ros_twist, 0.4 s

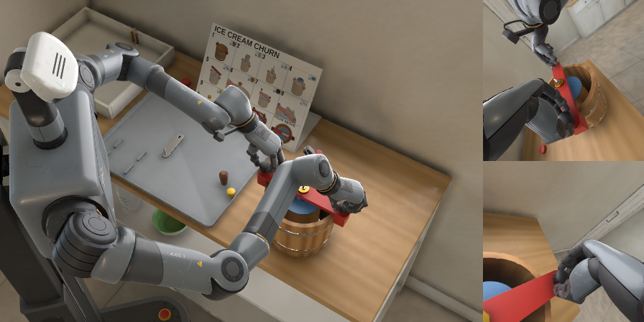R 702 -47 235, 0 1 -100, 98 -19 -1, 24, tips 16 26 123, 25 67 124, 6 65 124, -13 40 58. L 530 131 241, 0 1 -100, -77 63 1, 24, tips 18 -25 123, 25 -64 125, 6 -66 123, -13 -41 58. Base. Camera 260 -834 1572, 13 59 -79, 97 -23 -2

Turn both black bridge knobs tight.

right_twist: {linear: {x: -0.001, y: -0.001, z: -0.002}, angular: {x: -0.01, y: 0.01, z: -1.09}}
right_gripper: {position: 0.022}
right_thumb: {thumb_x: -0.007, thumb_y: -0.025, thumb_z: 0.005}
right_index: {index_x: 0.001, index_y: 0.012, index_z: 0.003}
right_middle: {middle_x: 0.000, middle_y: 0.007, middle_z: 0.003}
right_ring: {ring_x: 0.000, ring_y: 0.000, ring_z: 0.000}
left_twist: {linear: {x: -0.002, y: 0.005, z: -0.003}, angular: {x: 0.01, y: 0.02, z: -1.08}}
left_gripper: {position: 0.022}
left_thumb: {thumb_x: 0.001, thumb_y: 0.021, thumb_z: 0.004}
left_index: {index_x: 0.000, index_y: -0.012, index_z: 0.003}
left_middle: {middle_x: 0.000, middle_y: -0.005, middle_z: 0.001}
left_ring: {ring_x: 0.000, ring_y: 0.000, ring_z: 0.000}
cmd_vel: {linear: {x: 0.000, y: 0.000}, angular: {z: 0.000}}
